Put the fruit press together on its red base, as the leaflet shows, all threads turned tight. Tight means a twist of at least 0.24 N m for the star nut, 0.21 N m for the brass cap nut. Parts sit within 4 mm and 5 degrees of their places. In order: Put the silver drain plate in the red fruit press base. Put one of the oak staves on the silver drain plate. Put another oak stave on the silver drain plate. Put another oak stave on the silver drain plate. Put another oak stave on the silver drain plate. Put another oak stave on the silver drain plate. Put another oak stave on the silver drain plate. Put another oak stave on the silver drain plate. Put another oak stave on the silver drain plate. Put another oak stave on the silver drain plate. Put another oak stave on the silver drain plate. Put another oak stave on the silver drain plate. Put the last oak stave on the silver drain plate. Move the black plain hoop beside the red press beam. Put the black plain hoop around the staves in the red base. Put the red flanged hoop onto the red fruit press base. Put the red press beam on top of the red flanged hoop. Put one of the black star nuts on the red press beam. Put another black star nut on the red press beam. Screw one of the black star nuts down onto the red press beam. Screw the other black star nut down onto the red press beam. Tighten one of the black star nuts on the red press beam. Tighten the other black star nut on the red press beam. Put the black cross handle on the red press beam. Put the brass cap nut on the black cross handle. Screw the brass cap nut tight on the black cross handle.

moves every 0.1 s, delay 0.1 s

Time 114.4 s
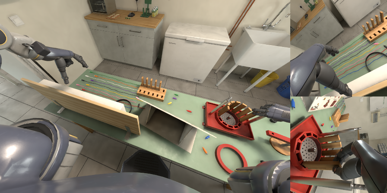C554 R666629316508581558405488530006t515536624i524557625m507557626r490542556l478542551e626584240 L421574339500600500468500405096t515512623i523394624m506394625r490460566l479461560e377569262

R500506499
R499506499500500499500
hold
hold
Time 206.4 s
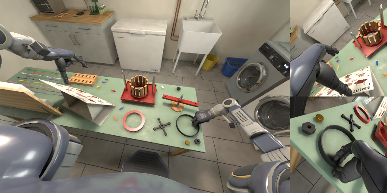C554 R598673316500600500400500491022t515528625i524565625m506565625r490541563l478540557e618596252 L421574339500600500468500405096t515512623i523394624m506394625r490460566l479461560e378569262

Rr500500502l501500501
R500498499l501500501
R500491499r500499501
R500484499l500499501
R500482499
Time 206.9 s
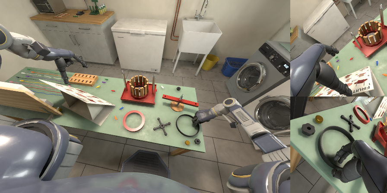C554 R598670316500600500400500491021t515528625i524565625m506565625r490540566l479540559e618596251 L421574339500600500468500405096t515512623i523394624m506394625r490460566l479461560e378569262

R500485500e505491500
R500491500e503493501
R500497499
hold
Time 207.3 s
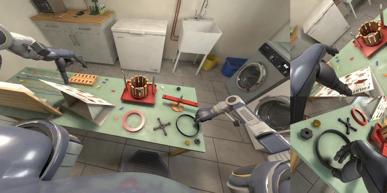C554 R598665317500600500400500491021t515528625i524565625m506565625r490540566l478539559e620593250 L421575339500600500468500405096t515512623i523394624m506394625r490460566l479461560e378569262

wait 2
Li499500500m500507500
Li496500500m499533494
Li494500500m499555473
Li494500500m500550457
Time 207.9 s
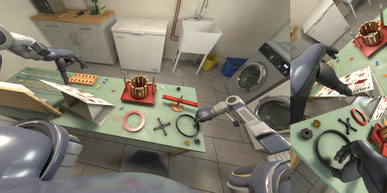C554 R598666316500600500400500491021t515528625i524565625m506565625r490540566l478539559e620593250 L421575339500600500468500405091t515512623i521394624m505418622r490460566l479461560e378569262

Li496500500m501526462
Lm501508479
hold
Lm500500495
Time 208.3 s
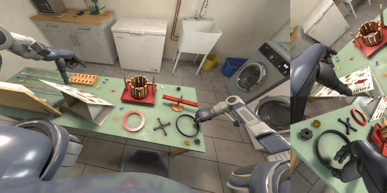C554 R598666316500600500400500491021t515528625i524565625m506565625r490540566l478539559e620593250 L421575339500600500468500405072t515512623i516395624m506457579r490460566l479461560e378569262

Ri500501500
Rt500496501i499506502m499497498 Lm500500497
Rt500484502i498519503m499485486
Rt500470501i495530501m499479468
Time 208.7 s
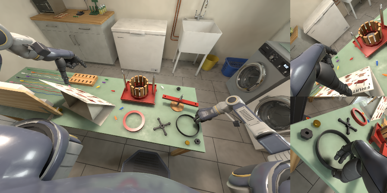C554 R598666316500600500400500491025t515526625i523569627m506562624r490540566l478539559e620593250 L421575339500600500468500405072t515512623i515394624m506456575r490460566l479461560e378569262

Rt501466498i496532497m500484457
Rt501475496i494521495
hold
Rm501500495
